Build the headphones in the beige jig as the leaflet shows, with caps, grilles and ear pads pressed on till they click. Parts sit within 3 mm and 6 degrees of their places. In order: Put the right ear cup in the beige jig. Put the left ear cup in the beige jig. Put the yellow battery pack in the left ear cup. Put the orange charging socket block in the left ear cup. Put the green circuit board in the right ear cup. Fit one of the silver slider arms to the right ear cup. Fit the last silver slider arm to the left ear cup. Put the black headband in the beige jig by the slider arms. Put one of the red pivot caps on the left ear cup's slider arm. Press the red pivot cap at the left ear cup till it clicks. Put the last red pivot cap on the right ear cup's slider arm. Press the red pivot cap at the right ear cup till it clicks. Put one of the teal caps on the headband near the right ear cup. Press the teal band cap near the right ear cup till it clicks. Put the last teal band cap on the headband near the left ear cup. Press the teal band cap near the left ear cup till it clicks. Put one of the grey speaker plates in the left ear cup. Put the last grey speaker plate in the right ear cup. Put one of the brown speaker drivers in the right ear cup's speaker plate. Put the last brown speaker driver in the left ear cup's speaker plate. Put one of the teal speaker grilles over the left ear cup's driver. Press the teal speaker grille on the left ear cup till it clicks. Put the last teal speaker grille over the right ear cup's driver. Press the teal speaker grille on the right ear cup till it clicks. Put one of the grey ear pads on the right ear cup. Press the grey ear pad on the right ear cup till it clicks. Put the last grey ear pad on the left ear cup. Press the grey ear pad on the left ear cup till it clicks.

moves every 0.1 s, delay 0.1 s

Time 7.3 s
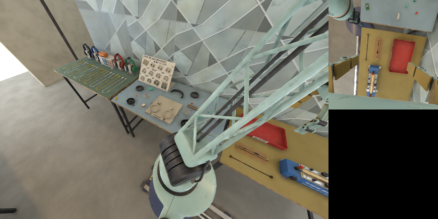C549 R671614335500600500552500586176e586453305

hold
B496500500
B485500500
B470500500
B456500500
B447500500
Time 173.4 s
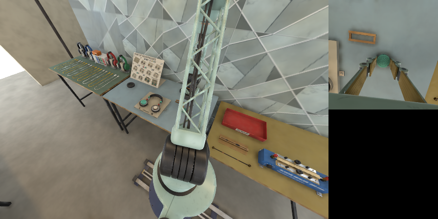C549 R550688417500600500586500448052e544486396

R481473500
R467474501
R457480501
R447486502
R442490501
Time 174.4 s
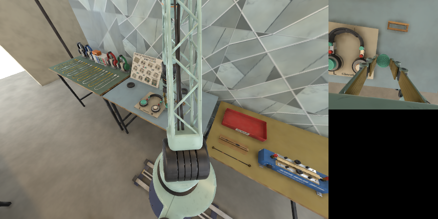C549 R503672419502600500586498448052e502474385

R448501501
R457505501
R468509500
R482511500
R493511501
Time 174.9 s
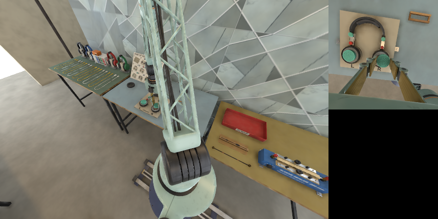C549 R480674419502600500586499448052e488477386

hold
hold
R501500499
hold
R500501500
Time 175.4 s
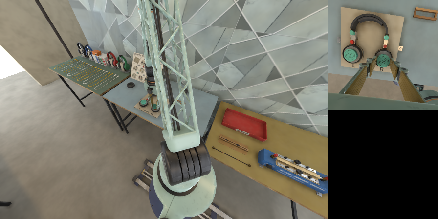C549 R480676419500600500586500448052e488478387

R500504500
R500507500
R500509500
R500508500
R500507501
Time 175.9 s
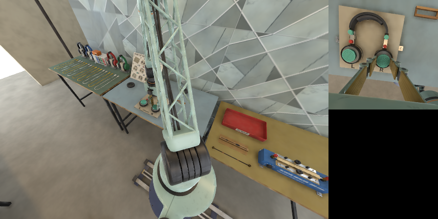C549 R480679419500600500586500448052e487480390

R500506501
hold
hold
R500502500500500500510
R500502500500500500507
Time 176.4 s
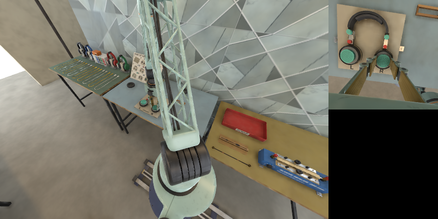C549 R480680419500600500586500448052e487481391

hold
hold
R500499499
R500495499
R500492500
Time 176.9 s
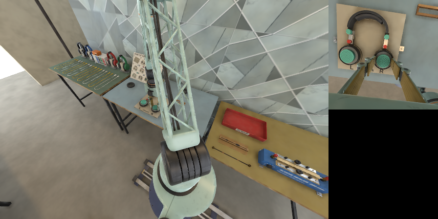C549 R480680419500600500586500448062e487481391

R500491500
R500492501
R500495501
hold
hold
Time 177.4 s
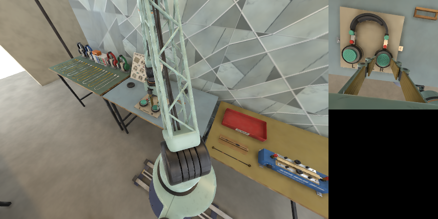C549 R480677419500600500586500448060e488479388

R500500500500500500472
hold
hold
hold
hold
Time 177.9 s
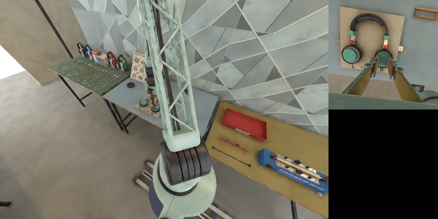C549 R480677419500600500586500448032e488479388

hold
R500501500
R500504500
R500508500
R500511500
R500512500
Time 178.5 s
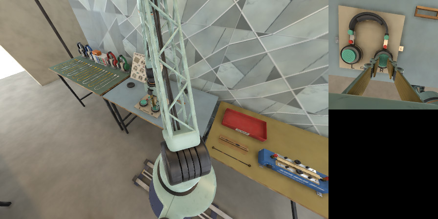C549 R480679420500600500586500448032e488480390

R500515500
R500516500
R500517500
hold
R500513500
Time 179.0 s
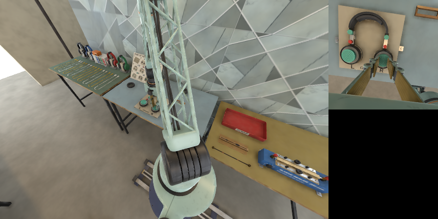C549 R480679420500600500586500448033e487480390

R500509500
R500505500
R500502500
hold
R500502500
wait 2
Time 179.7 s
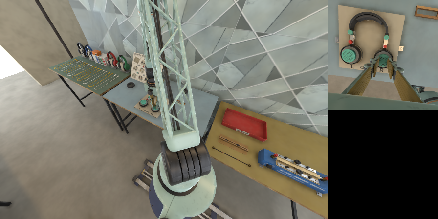C549 R480678419500600500586500448032e488480390

R501495501
R503489503500500500540
R514486513500500500540
R528488526500500500540
R540493537500500500540
R545496542500500500540
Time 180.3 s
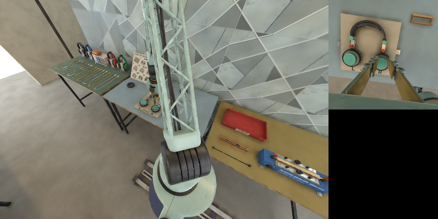C549 R488673427500600500586500448052e497477389

R548500545500500499540
R550502546500500499532
R551502547
R552502548
R552502548
